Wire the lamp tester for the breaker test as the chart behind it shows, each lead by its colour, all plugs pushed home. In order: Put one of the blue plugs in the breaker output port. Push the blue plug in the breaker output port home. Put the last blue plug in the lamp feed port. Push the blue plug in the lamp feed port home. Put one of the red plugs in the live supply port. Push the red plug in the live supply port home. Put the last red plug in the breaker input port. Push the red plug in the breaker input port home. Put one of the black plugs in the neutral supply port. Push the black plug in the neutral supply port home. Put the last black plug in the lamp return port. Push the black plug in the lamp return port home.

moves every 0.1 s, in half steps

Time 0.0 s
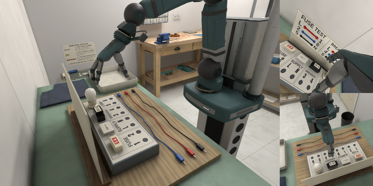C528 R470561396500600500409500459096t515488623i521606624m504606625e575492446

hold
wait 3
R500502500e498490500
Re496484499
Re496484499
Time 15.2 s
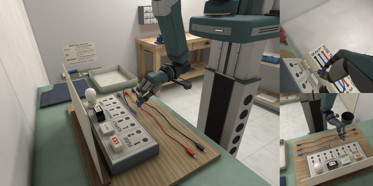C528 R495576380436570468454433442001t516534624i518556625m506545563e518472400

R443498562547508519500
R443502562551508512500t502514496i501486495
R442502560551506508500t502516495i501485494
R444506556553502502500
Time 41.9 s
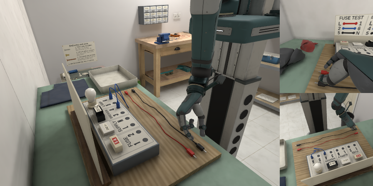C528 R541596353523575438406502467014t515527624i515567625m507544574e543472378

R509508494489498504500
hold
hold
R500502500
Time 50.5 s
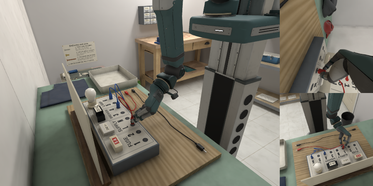C528 R490592373423563500493492401000t515536624i516557626m507545563e522470395

R500500502t500499500i500501500
R500498502t500497500i500504500
R498496500t500495500i500504500
R496490499
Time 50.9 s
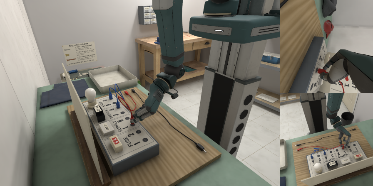C528 R490591373423563500493492401005t515532624i516560626m507545563e522469395

R496484501498502502500t500499500i500504500m500500502
R496482501i500502499m500497504
R496484501498502502500m500499507
Ri499500499m500500504
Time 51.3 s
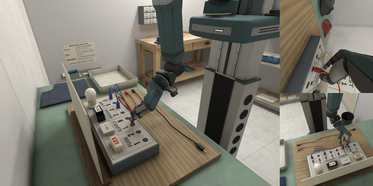C528 R489588373422563500492490401007t515531624i516563626m507543567e523466396

R500498500m500500503
Rm499500502
R500500500500500500500
Rt500504500i501496500m499501505
R500502500
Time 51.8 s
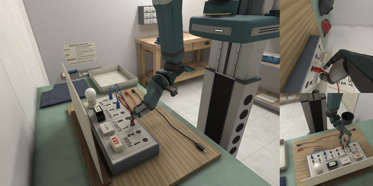C528 R489587373422563500492490401004t515533624i516562625m506543572e523466396

Ri501496500
R500502500t500503500i500496500m500500501
R500502500t500503500i500496500
Rt500503500i500496500
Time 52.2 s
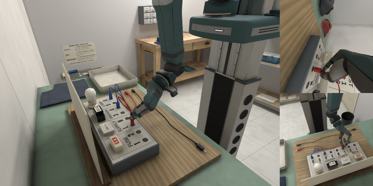C528 R489588373422563500492490401000t515537624i516557625m506544574e523467396

Rt500504500i500496500
Rt500499500i500498500
Rt501503498i501496498m500500499
Rt501510497i502490496m500500497
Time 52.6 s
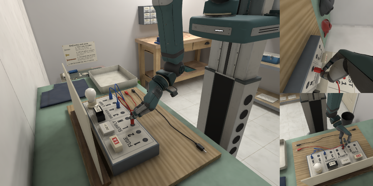C528 R489588373422563500492490401000t515537624i516555625m506544574e523467396

Rt501513496i502488495
Ri502488496m500500497
R500502500m500500497
R502506502t501512496m500500497
